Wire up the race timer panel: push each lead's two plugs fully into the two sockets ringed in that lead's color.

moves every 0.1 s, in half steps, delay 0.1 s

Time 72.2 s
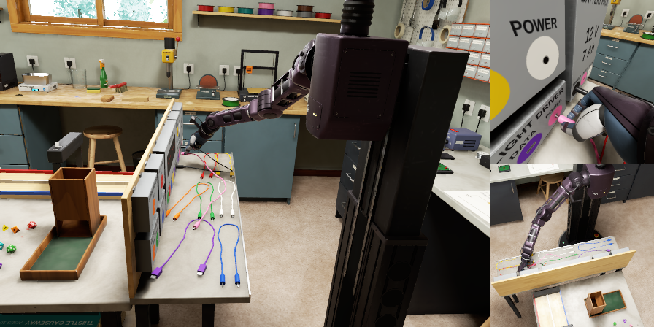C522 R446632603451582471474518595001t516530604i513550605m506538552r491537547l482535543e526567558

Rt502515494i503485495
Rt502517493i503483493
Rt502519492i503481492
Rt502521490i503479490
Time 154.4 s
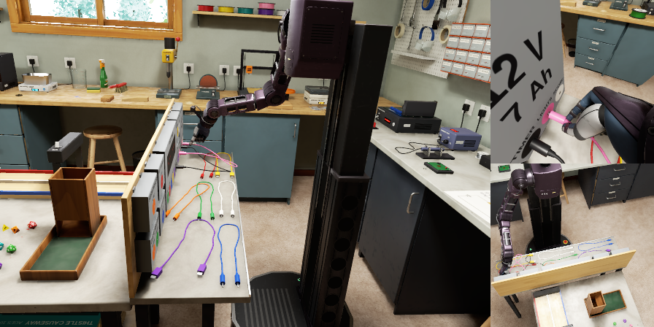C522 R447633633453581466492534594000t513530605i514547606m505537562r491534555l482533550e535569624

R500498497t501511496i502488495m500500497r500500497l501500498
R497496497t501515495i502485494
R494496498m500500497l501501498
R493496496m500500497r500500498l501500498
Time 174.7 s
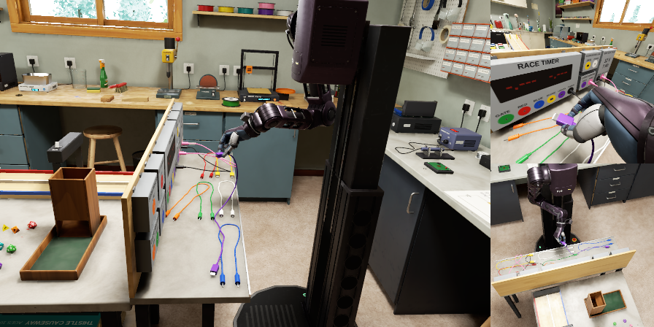C522 R488604531455583467441500581006t513527604i513553605m506538553r492536547l482535544e574575568

R497500503
R494504519500504500500
R491508535500508500500
R488512553500514500500
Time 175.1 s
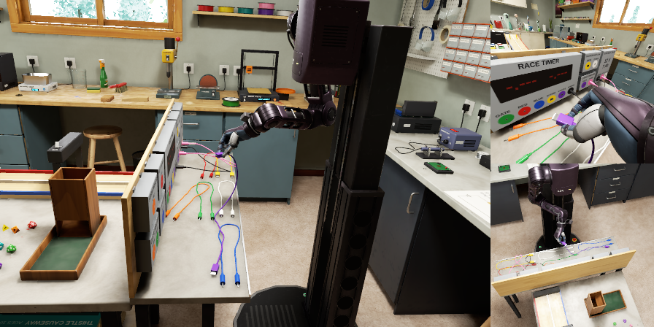C522 R488604531455583467441500581006t513527604i513553605m506538553r492536547l482535544e574575569

R482514572500520500500
R476518591500524500500e492498533
R473522602501526499500e488498538
R472522606503528500500e487498536
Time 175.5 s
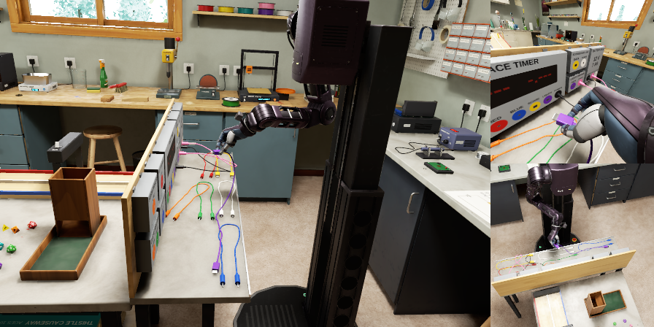C522 R484607546451583473452501588006t513527604i513553605m506538553r492536547l482535544e574574574

R472522604501528501500t502508497i501492497
R472520604501528501500t502510497i501491497e490500515
R471522602500528500500t502512496i502489496l500500499e490504499
R470524597501526499500t500513496i502488496m500500499e479506500
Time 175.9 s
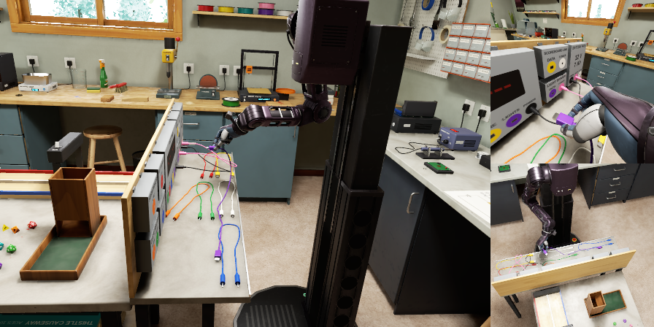C522 R479611568447583483470500595005t514528604i513553605m506538553r492536547l482535544e572574580

R465530584501524499500t500514495i502486495e466508505
R456538562503520500500t500515495e453510504
R450544536501514501500
R447546517500508500500e442510499
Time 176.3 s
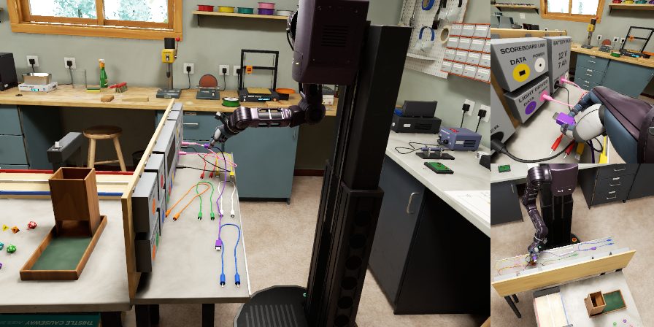C522 R472618585445583492485500599005t514528604i513552605m506538553r492536547l481535543e565575580

R450546509500506500500e439508499
R450544509500506500500
R448542507
R449534503500504500500
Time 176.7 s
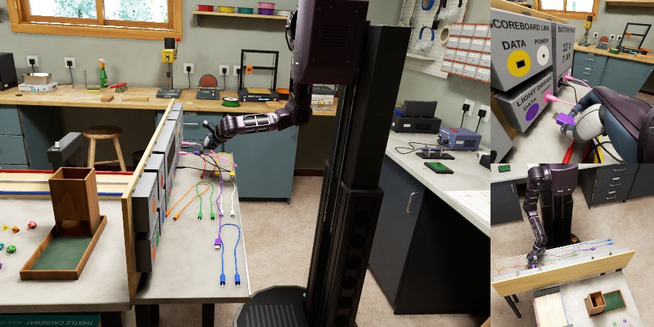C522 R461627589444583495491500600005t514528604i513552605m506538553r492536547l481535543e553577579

R457520500
R467508498
R477502499t500511497i502489497
R487500497t499506498i501494498e483498507
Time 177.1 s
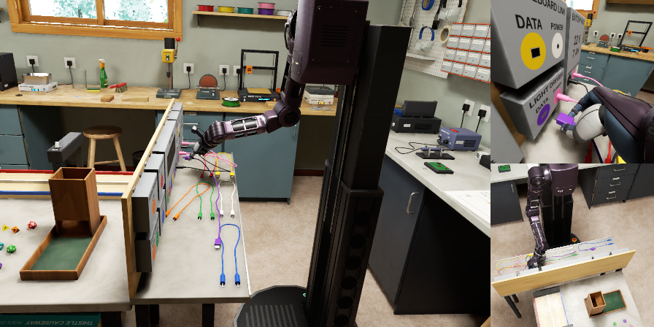C522 R452632589444583496493500600005t514528604i513552605m506538553r492536547l481535543e543578576

Rm500500501e491498513
R499498499
Rl501500501
hold
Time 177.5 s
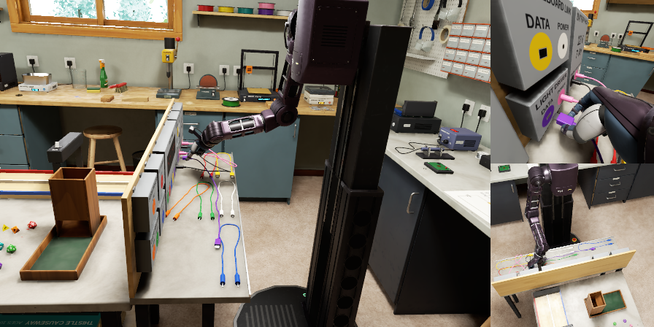C522 R450632589444583496493500600005t514528604i513553605m506538553r492536547l481535543e541578578

hold
R498498496501498496500
R496498496501498493500
R493498496502496491500
R493500496504496493500
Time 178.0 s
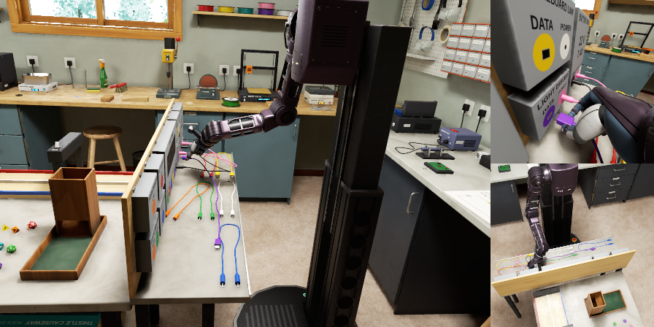C522 R450632589446584496492500600005t513528604i513553605m506538553r492536547l482535544e540577578

hold
hold
R497498497
R494498498
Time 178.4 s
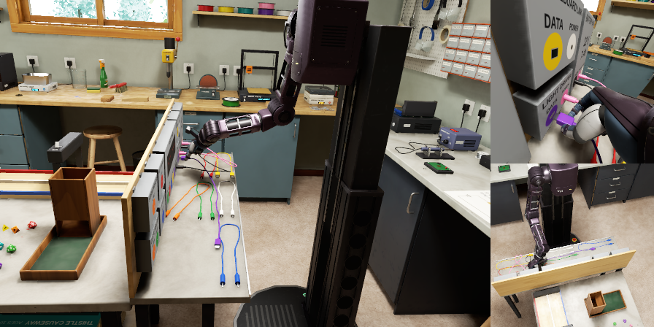C522 R449632589449586496490499599005t513528604i513553605m506538553r492536547l482535544e539577578

R491498498
R494500498
R494500498
R494500498t500508498i501492498
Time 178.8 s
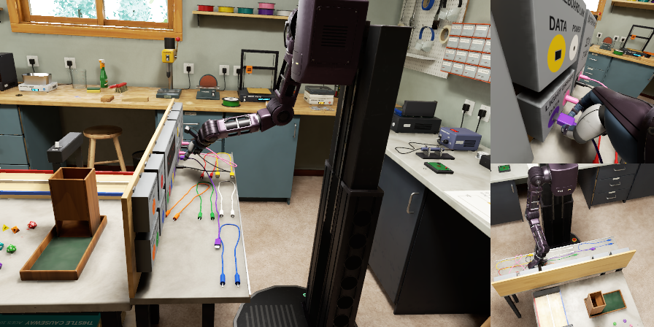C522 R448632589449586496490499599005t513528604i513553605m506538553r492536547l482535544e537577578

Rt501510497i502490498
Rt502511496i502489497l500500499
Rt502513496i502487496m500500499
Rt502514495i502485495
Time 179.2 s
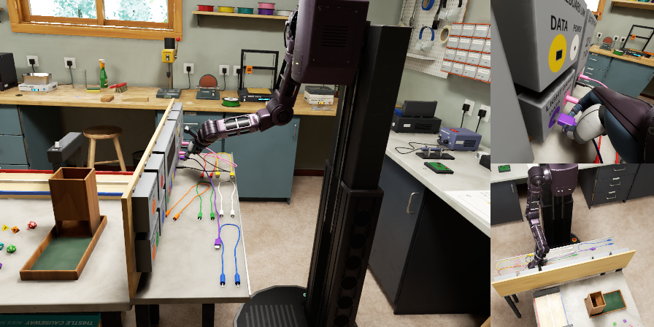C522 R448632589449586496490499599005t512528604i513553605m506538553r492536547l482535543e537577577

Rt503514495i503484494
hold
hold
R496498496499496501500t503518493i502482493
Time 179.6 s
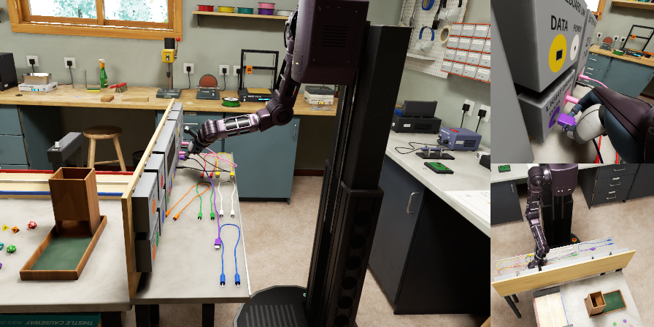C522 R448632589449586496490499600004t512529604i513553605m506538552r492536547l482535543e537577577

R495498493500492503500i502481493
Rt503519493
R494498495
R493498496t503518493i504480492
